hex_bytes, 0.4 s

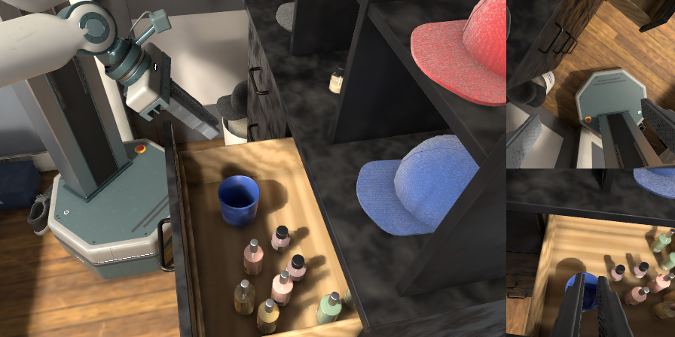R -68 514 527, 63 77 5, 12 -4 -99, 16. L -159 296 887, 0 100 0, -55 0 -83, 128. Camera 1564, 2 77 64, 100 -2 0

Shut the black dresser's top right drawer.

3E6A2973B7FE8597CDE678008077FF800800800000
